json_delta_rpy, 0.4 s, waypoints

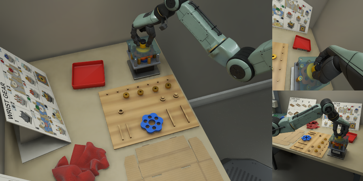R 739 -89 982, 0 0 -100, 99 14 0, 19, tips 20 36 148, 31 75 150, 8 74 150, -13 50 68. Base. Camera 263 716 1786, 34 -53 -77, -85 -52 -2

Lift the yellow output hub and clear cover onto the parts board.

{"arm": {"position": {"x": 0.2, "y": -0.1, "z": 35.8}, "rotation": {"roll": 0.0, "pitch": 0.1, "yaw": 0.0}, "grip": 0.04, "thumb": {"thumb_x": 2.0, "thumb_y": 28.9, "thumb_z": -11.0}, "index": {"index_x": -2.2, "index_y": -14.9, "index_z": -5.1}, "middle": {"middle_x": -0.1, "middle_y": -14.0, "middle_z": -6.0}, "ring": {"ring_x": 0.0, "ring_y": 1.8, "ring_z": -0.6}}, "base": {"forward": 0.1, "left": 0.0, "turn_left": 0.0}}
